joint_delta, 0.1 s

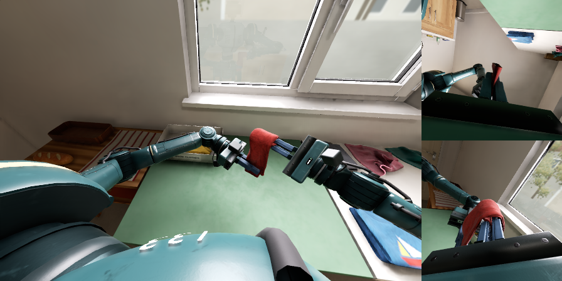R joints 56 53 -74 122 9 0 15, 449 -13 353, 42 91 0, 66 -31 68, 4. L joints 45 34 -57 88 132 -63 97, 425 -3 245, -25 -95 -17, 97 -25 0, 5. Torso joints 471. Base. Head 22 42. Camera 107 31 626, 69 28 -67, 38 -93 0

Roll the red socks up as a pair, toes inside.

R484497506494603506602497 L500500500500500500500502 B500500500 E499500
